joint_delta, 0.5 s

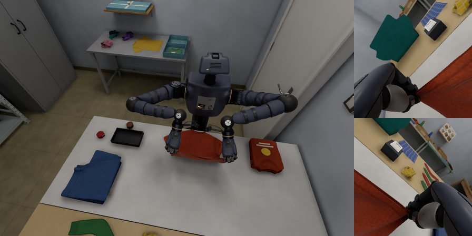R joints 101 46 -84 125 58 -94 74, 511 -162 1036, 15 -13 -98, 99 0 15, 0, tips 14 45 124, 23 53 126, 4 45 123, -13 47 121, -28 49 109. L joints 133 32 -120 123 70 -76 86, 513 141 1037, 15 25 -96, -99 1 -15, 0, tips 15 -40 125, 21 -51 126, 3 -47 125, -12 -47 122, -28 -49 109. Torso joints 622. Base. Camera 955 -86 1908, -62 -9 -78, -16 99 2

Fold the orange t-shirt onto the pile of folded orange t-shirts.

R447487471432438567478500t505532482i496477489m501495497r500500500l500500500 L437474466430449550496500t505465482i498521490m502508495r500500500l500500500 B500500500
